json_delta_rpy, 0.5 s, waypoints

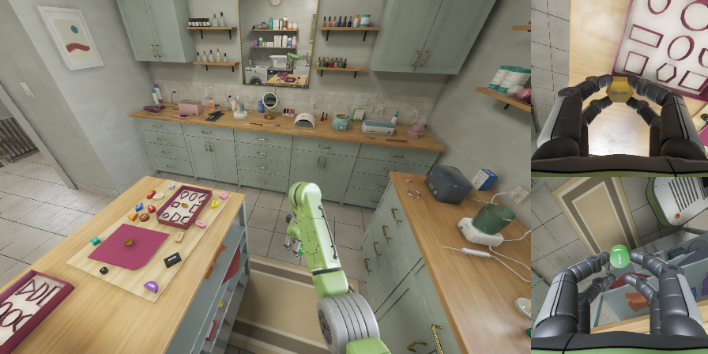R 554 -112 105, 1 -1 -100, -79 61 -1, 25, tips 18 -20 146, 18 21 146, -18 14 145, -18 -14 145. L 222 756 106, 1 0 -100, 100 0 1, 19, tips 19 18 145, 18 -17 146, -18 -17 146, -18 18 146. Base. Head 0 37. Camera 111 8 750, 80 0 -59, 0 -100 1

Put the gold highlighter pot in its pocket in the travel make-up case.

{"right": {"position": {"x": 4.5, "y": -3.5, "z": -2.7}, "rotation": {"roll": 0.2, "pitch": 0.3, "yaw": -0.1}, "grip": 0.08, "thumb": {"thumb_x": 0.0, "thumb_y": 5.4, "thumb_z": -1.7}, "index": {"index_x": 0.0, "index_y": -7.7, "index_z": -1.8}, "middle": {"middle_x": 0.0, "middle_y": -0.1, "middle_z": 0.0}, "ring": {"ring_x": 0.0, "ring_y": 0.6, "ring_z": 0.0}}, "left": {"position": {"x": 4.6, "y": -3.3, "z": 1.3}, "rotation": {"roll": 0.3, "pitch": 0.3, "yaw": -0.1}, "grip": 0.04, "thumb": {"thumb_x": 0.0, "thumb_y": -2.6, "thumb_z": -0.9}, "index": {"index_x": 0.0, "index_y": 4.7, "index_z": -1.8}, "middle": {"middle_x": 0.0, "middle_y": 5.0, "middle_z": -0.9}, "ring": {"ring_x": 0.0, "ring_y": -5.2, "ring_z": -1.7}}, "base": {"forward": -67.3, "left": 67.8, "turn_left": -11.8}}
